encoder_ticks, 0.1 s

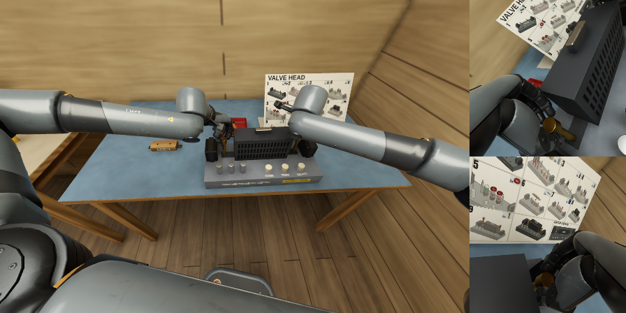R joints 71 55 -71 108 48 -90 99, 632 -148 949, 0 -1 -100, 86 -51 0, 22, tips 17 29 123, 25 68 124, 6 67 124, -13 41 59. L joints 86 80 -94 128 57 -46 62, 561 142 948, 0 0 -100, -93 36 0, 23, tips 17 -26 123, 25 -66 124, 6 -65 124, -13 -40 59. Torso joints 606. Camera 128 16 1358, 65 12 -75, 19 -98 0
2854,2679,1235,3274,2592,1019,3169,22,17,29,123,25,68,124,6,67,124,-13,41,59,3029,2960,978,3501,2698,1523,2749,23,17,-26,123,25,-66,124,6,-65,124,-13,-40,59,606

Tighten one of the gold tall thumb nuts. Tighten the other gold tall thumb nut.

2820,2770,1251,3323,2608,1237,2896,25,17,26,123,25,69,125,6,67,124,-13,41,59,3016,2889,999,3513,2608,1288,3094,25,17,-25,123,25,-67,124,6,-67,124,-13,-40,60,606
